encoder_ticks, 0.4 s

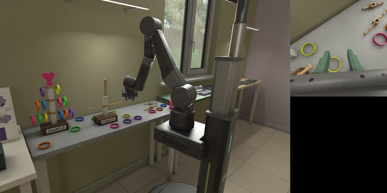R joints -10 38 122 -104 35 150, 526 -30 144, 50 -48 -72, -69 -73 1, 40. Torso joints 451. Base. Camera -394 854 522, 63 -73 -27, -75 -66 3
1937,2483,3434,867,2447,3757,40,451,0,0,2048

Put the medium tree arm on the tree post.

2039,2558,3376,936,2489,3783,40,451,0,0,2048
